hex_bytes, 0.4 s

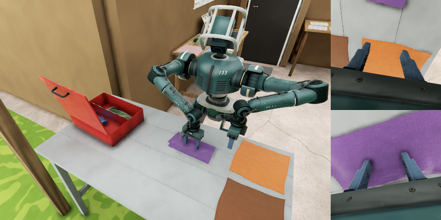R 130 814 748, 0 100 0, -83 0 56, 60. L 315 710 665, -1 100 0, 54 0 84, 60. Base. Camera 833, -1 60 80, 100 2 0

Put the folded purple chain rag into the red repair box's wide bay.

7FE7FA84380080080074280080080080080080073B800800800
